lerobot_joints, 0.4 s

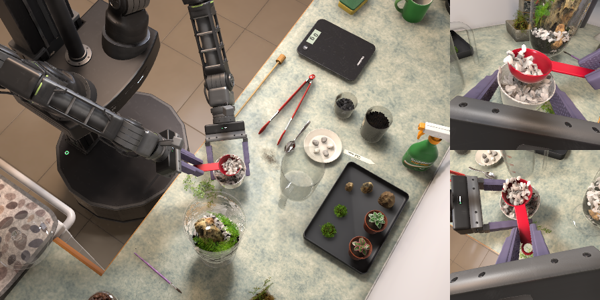R joints 4 7 8 111 1 33 138, 571 -149 1045, 48 35 -81, 63 -78 3, 21. L joints -14 37 1 107 123 23 15, 643 -96 992, 60 -69 -41, -78 -62 -9, 87. Torso joints 537. Camera 959 -575 2375, -24 35 -91, 83 56 -1
{"right_j1.pos": 4.5, "right_j2.pos": 6.8, "right_j3.pos": 8.1, "right_j4.pos": 111.2, "right_j5.pos": 0.6, "right_j6.pos": 33.3, "right_j7.pos": 138.2, "right_grip.pos": 19, "left_j1.pos": -13.9, "left_j2.pos": 36.9, "left_j3.pos": 1.2, "left_j4.pos": 107.3, "left_j5.pos": 123.0, "left_j6.pos": 23.2, "left_j7.pos": 15.5, "left_grip.pos": 79, "t1.pos": 536.7}

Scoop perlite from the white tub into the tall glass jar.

{"right_j1.pos": 4.5, "right_j2.pos": 6.8, "right_j3.pos": 8.1, "right_j4.pos": 111.3, "right_j5.pos": 0.6, "right_j6.pos": 33.3, "right_j7.pos": 138.2, "right_grip.pos": 0, "left_j1.pos": -13.9, "left_j2.pos": 36.8, "left_j3.pos": 1.2, "left_j4.pos": 107.3, "left_j5.pos": 123.1, "left_j6.pos": 23.2, "left_j7.pos": 15.4, "left_grip.pos": 71, "t1.pos": 536.7}
